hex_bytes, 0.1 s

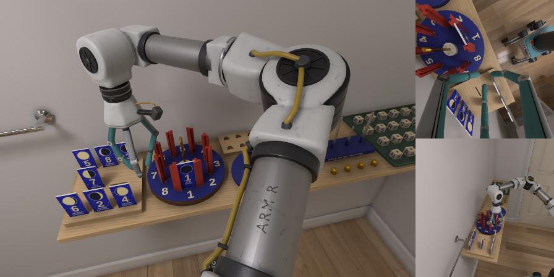R -204 451 445, 0 100 -4, -70 -3 -71, 31, tips 0 -22 200, 19 12 199, -19 11 199. Base. Camera 592, -4 64 77, 100 7 0

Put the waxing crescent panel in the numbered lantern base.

76C9158218237F5836D1B800800800800800800800800800800800800
